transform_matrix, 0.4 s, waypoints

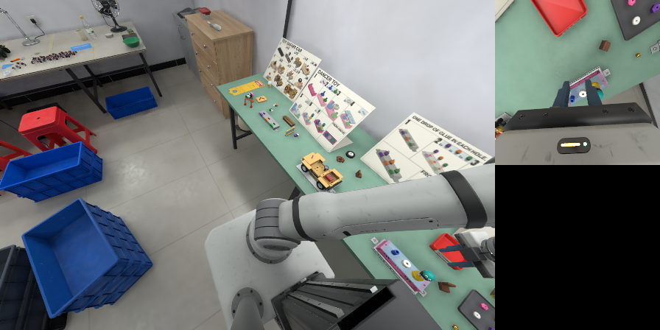R -244 -500 142, 0 -1 -100, -92 40 0, 29. Base. Camera -12 120 757, 51 -24 -83, -42 -91 0
matrix: -0.400 -0.917 -0.001 -0.244 -0.917 0.400 -0.005 -0.500 0.005 -0.001 -1.000 0.142; gripper: 0.029
base: 0.000 0.000 0.000

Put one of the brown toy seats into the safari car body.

matrix: -0.712 -0.702 0.002 -0.334 -0.702 0.712 -0.005 -0.519 0.002 -0.005 -1.000 0.097
